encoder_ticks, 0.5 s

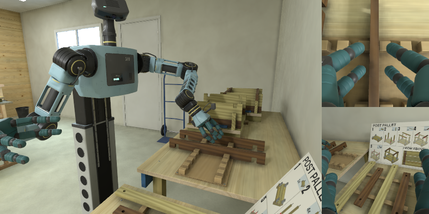R joints -23 14 74 105 115 -93 26, 293 -491 241, 87 49 -7, 48 -87 -12, 112, tips 19 -66 131, 19 66 131, -19 66 131, -19 -66 131. L joints 80 32 -109 104 -151 68 8, 555 100 94, 68 4 -73, 7 -100 0, 28, tips 19 22 131, 19 -22 131, -19 -22 131, -19 22 131. Torso joints 732. Base. Camera 758 -715 399, -50 84 -20, 86 51 -1
1787,2212,2889,3240,3353,985,2346,112,19,-66,131,19,66,131,-19,66,131,-19,-66,131,2963,2412,807,3237,326,2827,2144,28,19,22,131,19,-22,131,-19,-22,131,-19,22,131,732,0,0,2048

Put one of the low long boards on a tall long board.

1787,2212,2888,3239,3352,985,2344,112,19,-66,131,19,66,131,-19,66,131,-19,-66,131,2918,2388,785,3176,288,2785,2165,28,19,21,131,19,-21,131,-19,-22,131,-19,22,131,733,0,0,2048
